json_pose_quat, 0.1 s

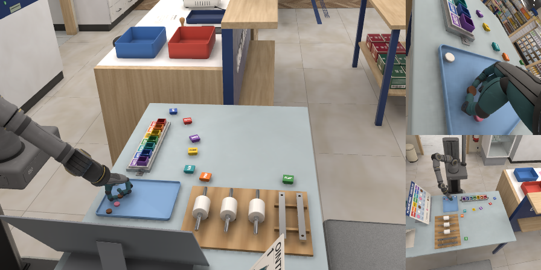R 486 -77 842, 0 0 -100, 74 67 0, 7, tips 14 25 91, 15 53 92, 6 36 62. Base. Camera 939 -1057 1682, -15 84 -51, 99 15 -5
{"arm": {"position": [0.486, -0.077, 0.842], "rotation": [0.001, -0.403, -0.915, 0.001], "gripper": 0.007, "thumb": [0.014, 0.025, 0.091], "index": [0.015, 0.053, 0.092], "middle": [0.006, 0.036, 0.062]}, "base": [0.000, 0.000, 0.000]}

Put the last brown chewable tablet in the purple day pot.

{"arm": {"gripper": 0.004, "thumb": [0.015, 0.028, 0.089], "index": [0.016, 0.049, 0.090], "middle": [0.006, 0.036, 0.059]}}
